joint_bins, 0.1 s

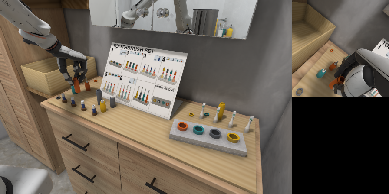R joints -9 12 115 -53 32 59, 651 43 116, 1 -1 -100, 92 -39 1, 18, tips 21 45 177, 34 82 178, 9 86 177, -14 58 85, -30 57 77. Torso joints 520. Camera -77 -392 455, 87 9 -49, 11 -99 2

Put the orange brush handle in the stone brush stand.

134 121 128 139 131 110 6 128 128 128 128 128 128 128 128 128 128 128 127 128 128 128 128
